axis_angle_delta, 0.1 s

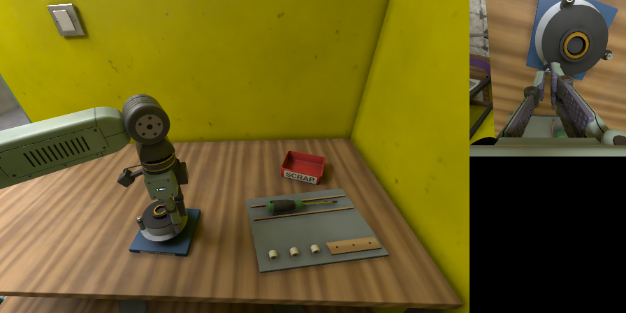R 633 102 103, 0 0 -100, 88 47 0, 7. Base. Camera 359 -165 511, 75 30 -58, 33 -94 -6

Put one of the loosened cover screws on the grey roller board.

position: 0.0 -0.1 1.0; rotation: 0.00 0.00 -1.00 0.5; gripper: 0.0
base: 0.0 0.0 0.0
